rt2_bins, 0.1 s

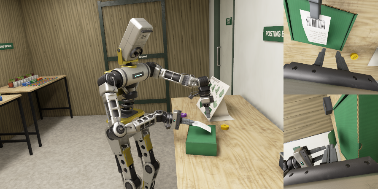R 466 33 943, 92 35 -17, -16 -6 -98, 0. L 532 122 973, 14 5 -99, -35 94 0, 34. Base. Camera 1017 -1151 1476, -59 77 -25, 80 59 -8

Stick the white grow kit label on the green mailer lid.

0 127 128 122 128 128 126 255 128 128 128 128 128 128 176 128 128 128
